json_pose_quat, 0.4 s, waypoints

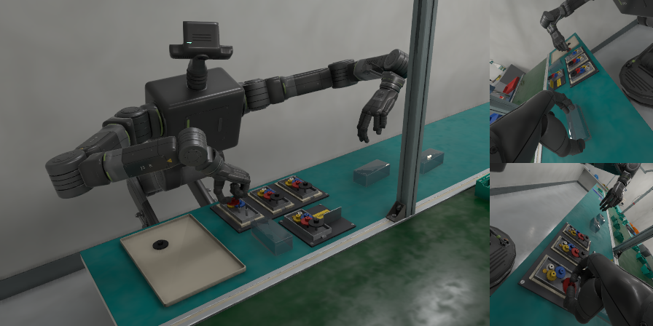R 481 -103 50, 0 -1 -100, 3 100 -1, 1, tips 17 35 106, 19 56 108, 7 45 63, -10 42 56, -22 42 51. L 502 380 121, 0 0 -100, -17 99 0, 59, tips 15 -10 125, 24 -84 125, 6 -84 125, -10 -40 66, -21 -39 60. Base. Camera 1400 -604 661, -78 46 -43, 54 84 -7
{"right": {"position": [0.481, -0.103, 0.050], "rotation": [0.002, -0.017, -1.000, 0.003], "gripper": 0.001, "thumb": [0.017, 0.035, 0.106], "index": [0.019, 0.056, 0.108], "middle": [0.007, 0.045, 0.063], "ring": [-0.010, 0.042, 0.056], "little": [-0.022, 0.042, 0.051]}, "left": {"position": [0.502, 0.380, 0.121], "rotation": [0.000, 0.085, -0.996, 0.002], "gripper": 0.059, "thumb": [0.015, -0.010, 0.125], "index": [0.024, -0.084, 0.125], "middle": [0.006, -0.084, 0.125], "ring": [-0.010, -0.040, 0.066], "little": [-0.021, -0.039, 0.060]}, "base": [0.000, 0.000, 0.000]}

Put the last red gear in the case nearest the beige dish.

{"right": {"position": [0.481, -0.083, 0.044], "rotation": [0.002, 0.002, -1.000, -0.001], "gripper": 0.000, "thumb": [0.018, 0.040, 0.104], "index": [0.020, 0.052, 0.105], "ring": [-0.010, 0.041, 0.057], "little": [-0.021, 0.041, 0.051]}, "left": {"position": [0.502, 0.379, 0.121], "gripper": 0.060, "thumb": [0.015, -0.009, 0.125]}}
